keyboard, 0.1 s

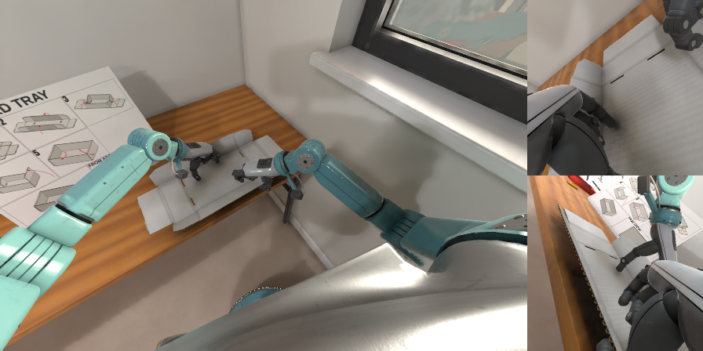R -41 504 316, -25 97 6, -94 -25 21, 30, tips 16 16 107, 16 78 108, 6 44 74. L -189 511 386, 0 100 0, -59 0 -81, 50, tips 16 -3 124, 15 -92 124, 6 -43 74. Base. Camera 527, 0 82 57, 100 0 0

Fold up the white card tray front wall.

R> a4 r7 w6 e2 x1 L> x15 thumb -1 -1 1
